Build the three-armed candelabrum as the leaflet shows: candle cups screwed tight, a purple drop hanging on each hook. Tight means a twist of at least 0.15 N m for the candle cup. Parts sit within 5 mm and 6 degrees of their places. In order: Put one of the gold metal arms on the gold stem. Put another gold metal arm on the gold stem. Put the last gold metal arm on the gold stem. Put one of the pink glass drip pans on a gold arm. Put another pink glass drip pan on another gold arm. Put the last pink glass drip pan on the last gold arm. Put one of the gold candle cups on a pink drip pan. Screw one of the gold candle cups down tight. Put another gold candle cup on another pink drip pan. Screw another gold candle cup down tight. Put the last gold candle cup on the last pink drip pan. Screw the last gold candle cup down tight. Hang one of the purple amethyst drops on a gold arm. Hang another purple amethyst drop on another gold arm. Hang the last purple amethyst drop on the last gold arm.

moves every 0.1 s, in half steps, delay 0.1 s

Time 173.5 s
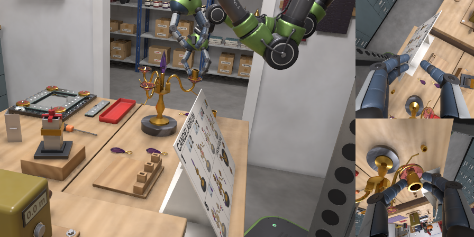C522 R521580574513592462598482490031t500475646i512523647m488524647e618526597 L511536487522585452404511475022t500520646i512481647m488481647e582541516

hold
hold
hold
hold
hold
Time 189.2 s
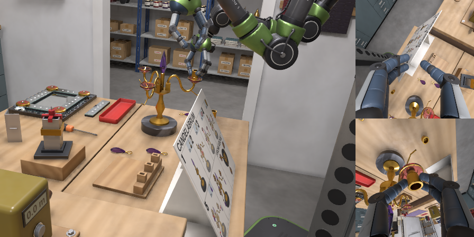C522 R522580573483591462563481425022t500478645i512518646m488517646e629532593 L511536487522585452404511475022t500520646i512481647m488481647e583541516

R511500498497638500500t500509497i500496499m500496499
R511498498499638499500t500510497m500495499
R510498496499638499500t500509497i500495498m500494498
R510498493497638497500
R509498492497638497500i500494498
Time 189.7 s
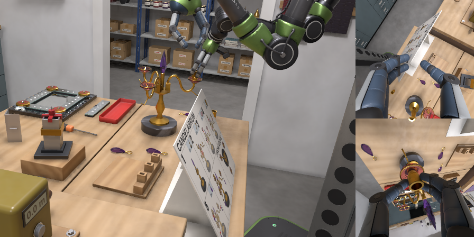C522 R522580573457590492472478406021t500480645i512518646m488518646e623527585 L511536487522585452404511475022t500520646i512481647m488481647e583541516

R509498495497612497500
R509496498500570497500
hold
hold
hold
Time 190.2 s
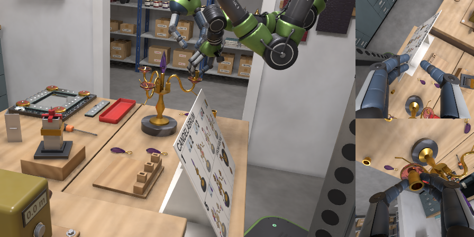C522 R522580573461590517424478439021t500481645i512519646m488518646e614519580 L511536487522585452404511475022t500520646i512481647m488481647e583541516

hold
R506498500500500500500
hold
Rt500506498i500492497m500491497
hold
Rt500505498i500493498m500493498
R506498500500494500500t500502499i500497499m500497499
R506496500500486500500t500499500i500501500m500501500
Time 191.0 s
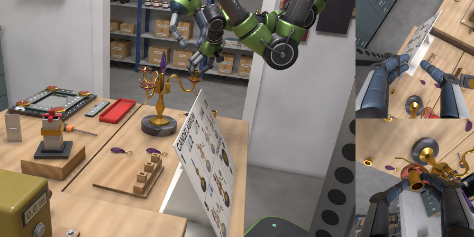C522 R523580573461590517423478440021t500481645i512519646m488519646e613519580 L511536487522585452404511475022t500520646i512481647m488481647e583541516

R507498502500452500500t500498500i500502500m500502500
R505498503500412500500t500497500i500503500m500503500
R504498507503380500500
R502496509504366502500m500502500
R500498508504364502500m500501500
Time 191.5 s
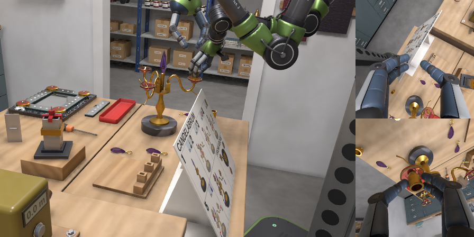C522 R523580573458591496462478410028t500478645i512522646m488522646e624528585 L511536487522585452404511475022t500520646i512481647m488481647e583541516

R498498507504362502500
R497498505505362503500
R497498505505362503500
R497498503504364504500
R497498503503364503500t500501500
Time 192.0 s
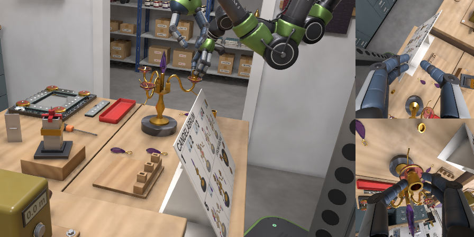C522 R522580573480591464555481419029t500477645i512523646m488523646e628532593 L511536487522585452404511475022t500520646i512481647m488481647e582541516

R496498501503364503500
R494496500503366503500
R497496500501398504500t500502499
R499496499501440504500
hold
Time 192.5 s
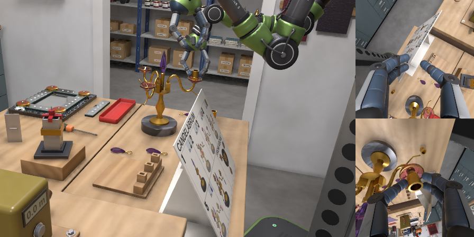C522 R521580573513592463598482492028t500477645i512523646m488523646e618525597 L511536487522585452404511475022t500520646i512481647m488481647e583541516

R506498500
Rt500499500
hold
Rt500500501
hold
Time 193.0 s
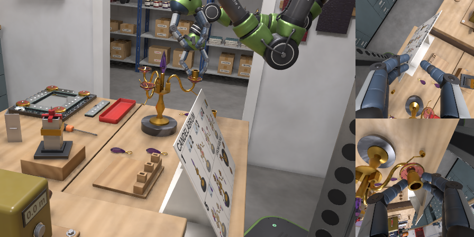C522 R522580573515592464599483497029t500477644i512523646m488523646e618525597 L511536487522585452404511475022t500520646i512481647m488481647e583541516

hold
R506498500
hold
hold
Rt500501499
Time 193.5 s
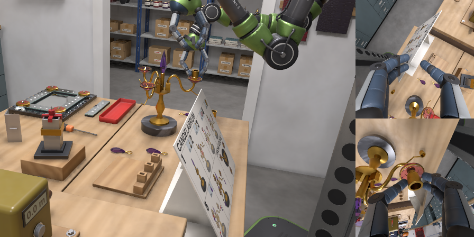C522 R522580573514592464599483497029t500477645i512523646m488523646e618525597 L511536487522585452404511475022t500520646i512481647m488481647e583541516

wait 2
R503498500500502500500t500499500i500496500m500495500
R503498500500504500500
R504498502500508500500i500496500
R504498502500520500500i500496500m500496500
R507500502497556500500t500502500i500499500m500499500
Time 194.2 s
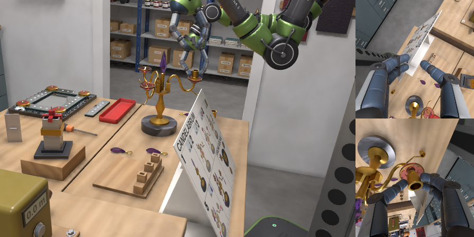C522 R522580573514592463598483494026t500476645i512519646m488518646e619526597 L511536487522585452404511475022t500520646i512481647m488481647e583541516

R510500502497594500500t500506499i500497499m500496499
R510500502497622500500t500510497i500495498m500494498
R511498501497632500500i500494498
R511498501497636500500t500510497m500495498
R513498499497636500500
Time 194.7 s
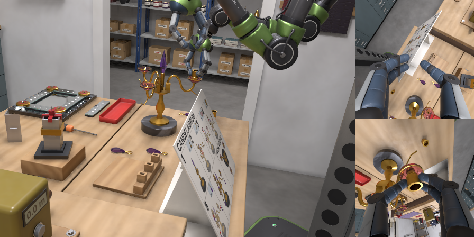C522 R522580573486591461571481432021t500478645i512516645m488515646e629532594 L511536487522585452404511475022t500520646i512481647m488481647e583541516

R511498498497638500500m500495498
R511498498497638500500
R511498498499638499500m500494498
R510498496497636497500t500508498
R509498495497636497500
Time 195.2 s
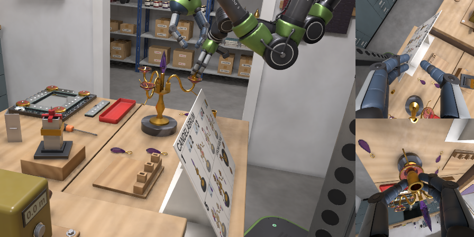C522 R522580573458590488482478404020t500479645i512516646m488517646e625528586 L511536487522585452404511475022t500520646i512481647m488481647e583541516

R510496493497630497500
R510496496499594496500
hold
hold
R510498502499504499500t500506498i500493498m500491497
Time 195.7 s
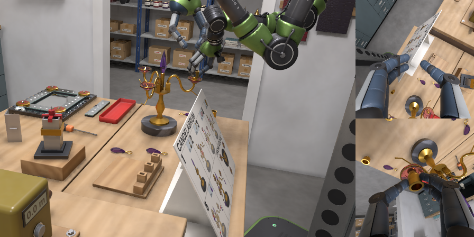C522 R522580573461591516424478439020t500480645i512517646m488517647e614519580 L511536487522585452404511475022t500520646i512481647m488481647e583541516

hold
R508498500
Ri500492497
R504498499500500500500
hold
